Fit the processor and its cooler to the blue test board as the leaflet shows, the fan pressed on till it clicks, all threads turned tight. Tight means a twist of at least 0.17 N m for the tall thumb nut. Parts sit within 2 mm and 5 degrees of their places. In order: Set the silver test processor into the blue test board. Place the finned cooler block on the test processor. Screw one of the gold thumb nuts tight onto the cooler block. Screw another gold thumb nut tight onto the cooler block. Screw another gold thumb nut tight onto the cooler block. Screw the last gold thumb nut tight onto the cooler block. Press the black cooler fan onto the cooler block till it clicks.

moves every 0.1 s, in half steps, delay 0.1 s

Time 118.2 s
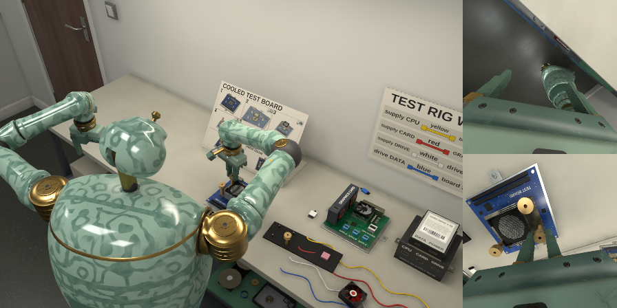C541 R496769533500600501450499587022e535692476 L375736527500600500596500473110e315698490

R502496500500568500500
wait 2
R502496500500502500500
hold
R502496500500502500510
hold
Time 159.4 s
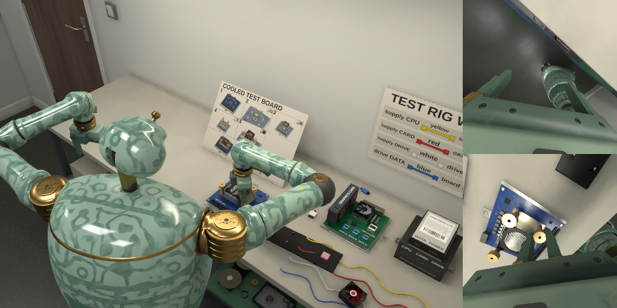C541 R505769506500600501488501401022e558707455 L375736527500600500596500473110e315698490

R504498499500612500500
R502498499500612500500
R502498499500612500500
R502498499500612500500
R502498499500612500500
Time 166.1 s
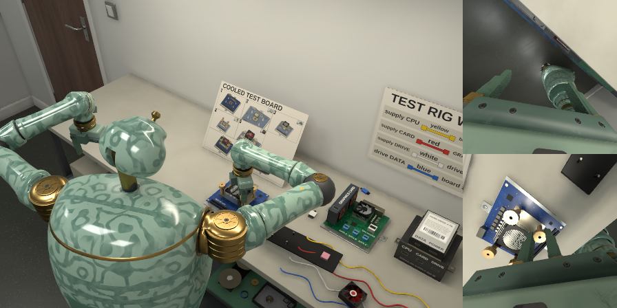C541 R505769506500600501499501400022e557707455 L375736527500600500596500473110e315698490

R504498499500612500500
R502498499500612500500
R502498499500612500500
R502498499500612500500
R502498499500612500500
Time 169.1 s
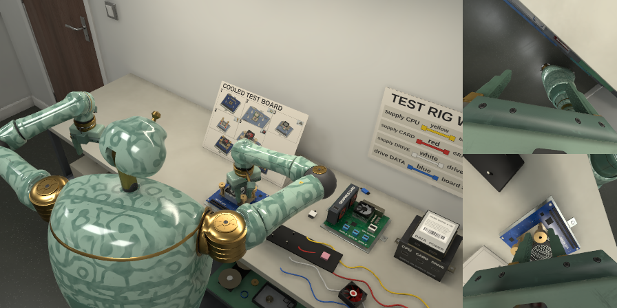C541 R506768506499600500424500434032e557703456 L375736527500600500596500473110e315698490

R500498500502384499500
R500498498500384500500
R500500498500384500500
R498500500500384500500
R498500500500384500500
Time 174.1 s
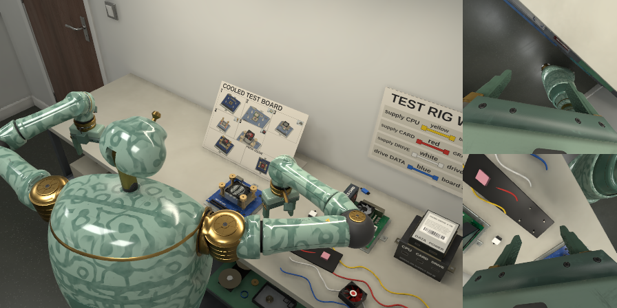C541 R538760471500600501414500449078e572701407 L375736527500600500596500473110e315698490

R575500422498424500500
R576500420500424500500
R574500419500424500500e469520393
R574500417499426498500e462528404
R576500420499426498500e460530414
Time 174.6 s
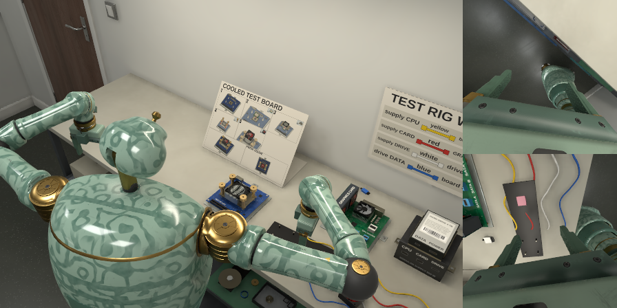C541 R558760449499600501468501405078e564707377 L375736527500600500596500473110e315699490

R575500422500426500500e459528426
R574500419500424500500e454532437
R574500417499424498500e457538448
R574502419499426498500e461540459
R567508428500434500500e467542473
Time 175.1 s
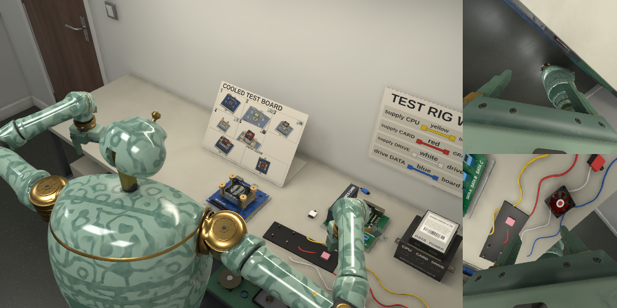C541 R578761428500600501537501407078e552716361 L375737527500600500596500473110e315698490

R558518440500442500500
R539536460499462498500
R519552480499482498500
R506554493e487538503
R501548496e488536505
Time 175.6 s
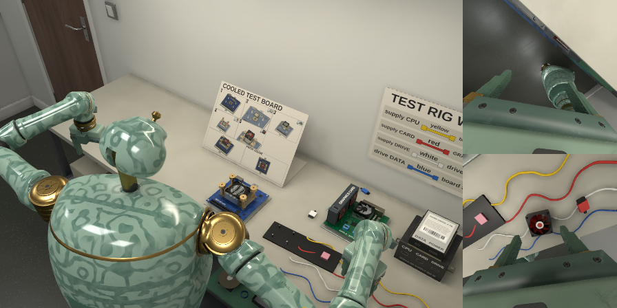C541 R586771419500600501563501423078e547727359 L375736527500600500596500473110e315698490

R500528500500500500500
hold
hold
hold
hold
R500518500
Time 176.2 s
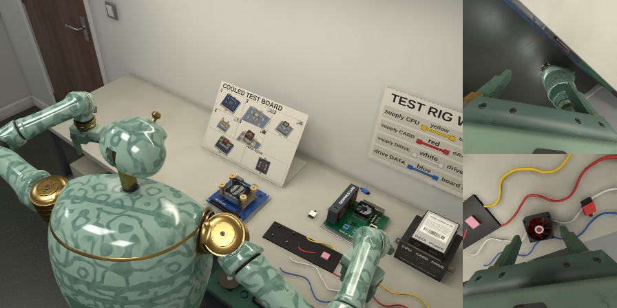C541 R586775419500600501563501423078e546729359 L375736527500600500596500473110e315698490

R500540500
R500546500e488530505
R500540502e488528505
R498524501e493518504
hold
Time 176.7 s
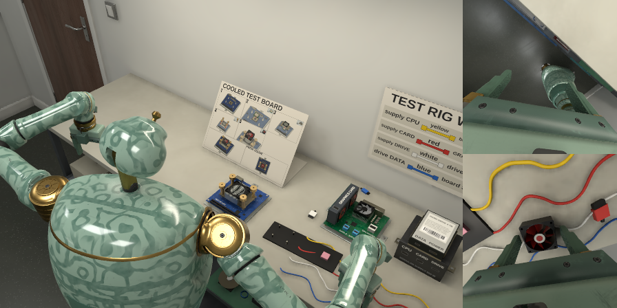C541 R586784419499600501563501423078e544735360 L375736527500600500596500473110e315698490

hold
R500498498500500500460
R500500498500500500460
R500500500500500500460
R500500500500500500490
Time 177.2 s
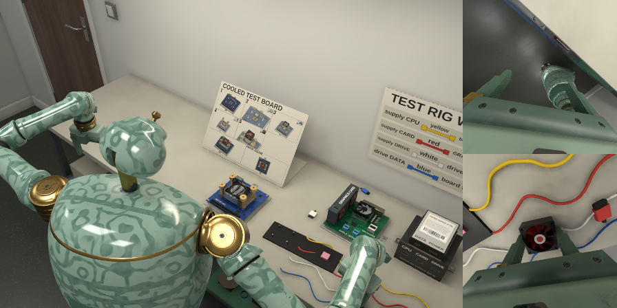C541 R586784419499600501564501423059e544735360 L375736527500600500596500473110e315698490

R500500500500500500490
R500500500500500500490
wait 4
R500472500
R500442500
R500416502e518452492
R495402505500502500500e521448497
R480412524500510500500
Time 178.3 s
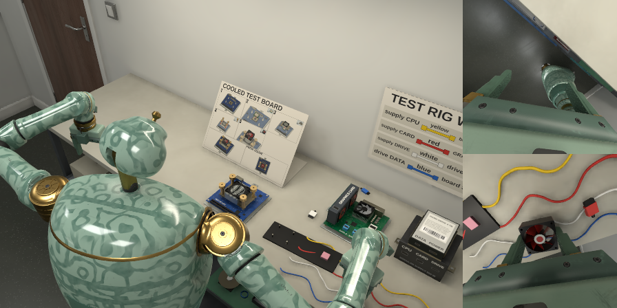C541 R586771420500600501563501423059e548725359 L375736527500600500596500473110e315698490

R462438546500518500500
R444468568500526500500
R430490582500532502500e540466539
R425498586500534502500e545470552
R425498586500534500500e546470563
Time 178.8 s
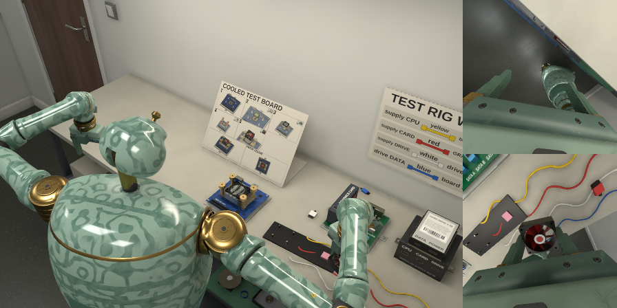C541 R572760436500600500545500411059e558713367 L375736527500600500596500473110e315698490

R425500586502534500500
R425500586502534500500
R424500588502536500500
R424498588502536500500
R424498588502534500500
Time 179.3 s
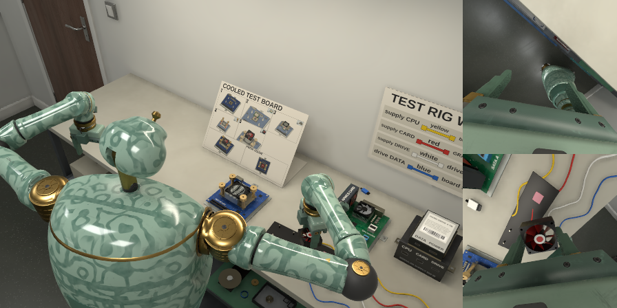C541 R552760459500600500513500401059e570704392 L375736527500600500596500473110e315698490

R424498588502534500500
R426498589502534500500e506468625
R426498589502534500500
R426498589502534500500
R427498587502534500500
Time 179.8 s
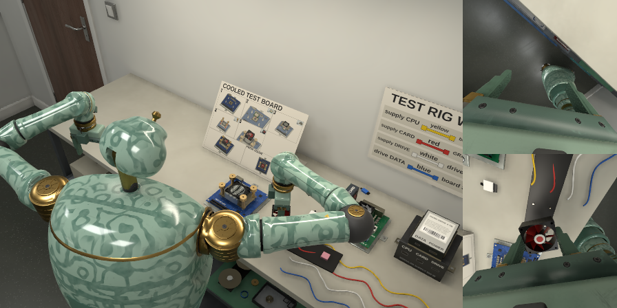C541 R532760483500600500482500402059e570696426 L375736527500600500596500473110e315698490

R426498589502536500500
R424498588502536500500
R424498588502534500500
R429496587502534500500
R435496581502532499500
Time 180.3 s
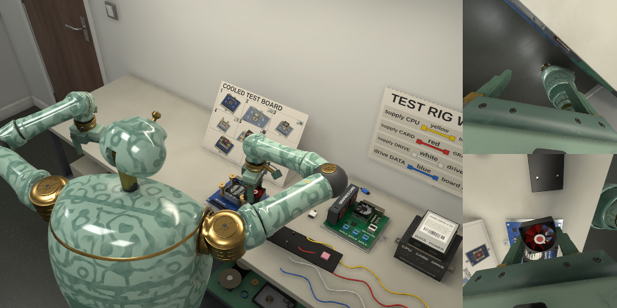C541 R511760506500600499451499413059e557691455 L375736527500600500596500473110e315698490

R443500570502528499500e440484568
R464510547502518500500
R484518525504508501500
R498514510
hold
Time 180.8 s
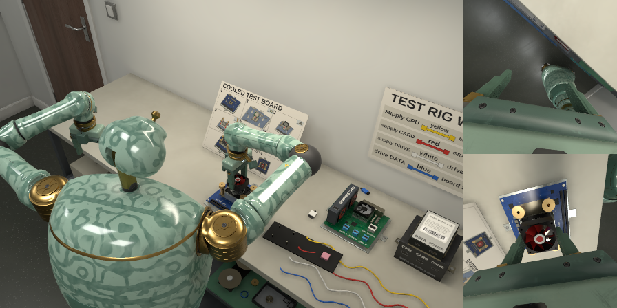C541 R500763519500600500437500423059e547691466 L375737527500600500596500473110e315698490

hold
R500498500
R500500500
R500512500
R500522498
R500522498
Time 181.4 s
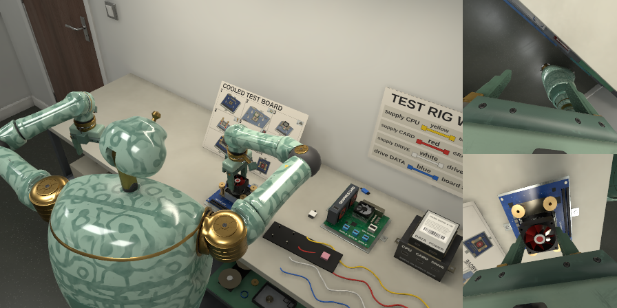C541 R500765519500600501437500423059e547693467 L375736527500600500596500473110e315698490

R500514500
R500510500
R500512498
R500514498
R500514498
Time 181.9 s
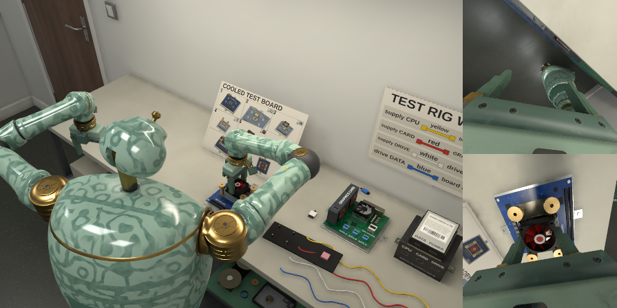C541 R501769519500600501437501423059e547695467 L375736527500600500596500473110e315698490

R500522498
R500528498
hold
hold
R500520498
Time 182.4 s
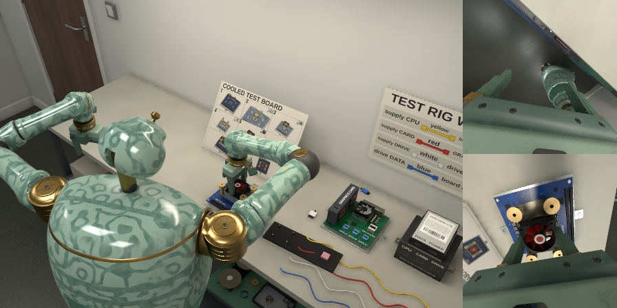C541 R500769519500600501436501423059e547695467 L375736527500600500596500473110e315698490

R500512500
R500504500
R500496500
hold
hold
